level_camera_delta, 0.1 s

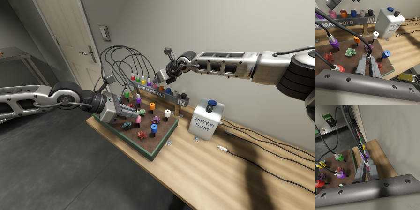R -6 268 517, -54 64 54, 71 0 71, 12. L -92 297 304, 69 64 33, 42 1 -91, 12. Base. Head 0 40. Camera 438, 0 64 77, 100 0 0

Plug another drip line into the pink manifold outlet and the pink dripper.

R500510500498500498488 L500510500499500502488 B500500500 E500500
